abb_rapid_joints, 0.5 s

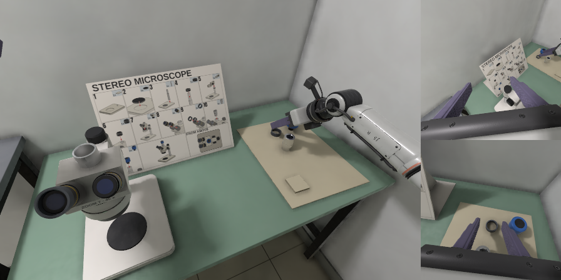R joints 48 45 -37 71 -123 54 -2, 700 -384 796, 68 13 -72, 20 -98 1, 58. L joints 95 66 -46 110 -89 88 21, 505 272 1164, 69 -32 -65, -42 -91 0, 103. Torso joints 269. Base. Camera 153 -15 1246, 74 -13 -66, -18 -98 0
T_ROB_R: MoveAbsJ [47.6,45.4,-36.8,71.4,-122.6,54.1,-1.9], vmax, fine, tool0;
T_ROB_R: g_MoveTo 57.8;
T_ROB_L: MoveAbsJ [94.7,65.8,-46.0,110.3,-88.8,88.0,21.4], vmax, fine, tool0;
T_ROB_L: g_MoveTo 102.7;
Set_torso [269.3];
Set_base [0.0,0.0,0.0];

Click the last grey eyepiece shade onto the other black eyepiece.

T_ROB_R: MoveAbsJ [48.8,43.9,-37.2,67.9,-123.5,53.8,-1.7], vmax, fine, tool0;
